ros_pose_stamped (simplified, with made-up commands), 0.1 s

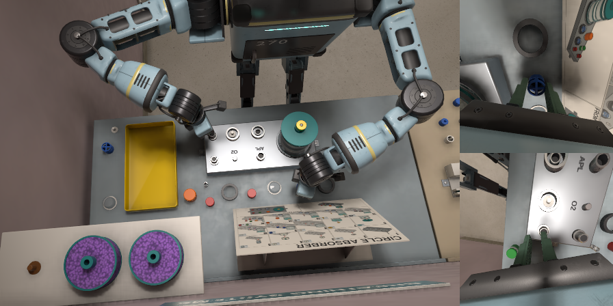R 307 -270 95, -8 21 -97, 93 36 1, 19. L 510 22 27, 0 1 -100, 94 -34 0, 35. Base. Camera 736 -205 1133, -31 0 -95, 7 100 -2
right_pose: {position: {x: 0.3074, y: -0.2705, z: 0.0952}, orientation: {x: -0.560, y: -0.821, z: -0.067, w: 0.093}}
right_gripper: {position: 0.0193}
left_pose: {position: {x: 0.5099, y: 0.0220, z: 0.0271}, orientation: {x: -0.819, y: -0.574, z: -0.001, w: 0.003}}
left_gripper: {position: 0.0346}
base: {forward: 0.0000, left: 0.0000, turn_left: 0.000}

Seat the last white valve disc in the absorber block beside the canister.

right_pose: {position: {x: 0.2999, y: -0.3219, z: 0.0904}, orientation: {x: -0.644, y: -0.759, z: -0.061, w: 0.068}}
right_gripper: {position: 0.0263}
left_pose: {position: {x: 0.5106, y: 0.0227, z: 0.0281}, orientation: {x: -0.819, y: -0.574, z: -0.002, w: 0.001}}
left_gripper: {position: 0.0227}
base: {forward: -0.0002, left: 0.0000, turn_left: 0.000}
